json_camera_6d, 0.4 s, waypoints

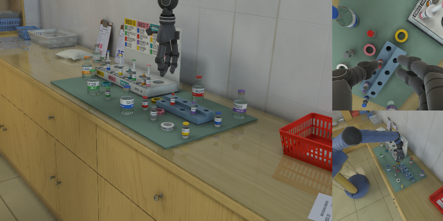R -1 -163 1525, -3 93 35, 40 -31 86, 36, tips 0 -30 176, 15 28 178, -15 28 178. Base. Camera 544, 4 -94 -34
{"arm": {"position": [-0.001, -0.163, 1.525], "rotation": [-0.916, -0.167, 0.366, 0.401, -0.313, 0.861], "gripper": 0.036, "thumb": [0.000, -0.030, 0.176], "index": [0.015, 0.028, 0.178], "middle": [-0.015, 0.028, 0.178]}, "base": [0.000, 0.000, 0.000]}

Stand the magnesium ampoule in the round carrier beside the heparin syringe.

{"arm": {"position": [0.094, -0.082, 1.422], "rotation": [-0.928, -0.146, 0.344, 0.373, -0.314, 0.873], "gripper": 0.036, "thumb": [0.000, -0.030, 0.176], "index": [0.015, 0.029, 0.178], "middle": [-0.015, 0.028, 0.178]}, "base": [0.000, 0.000, 0.000]}
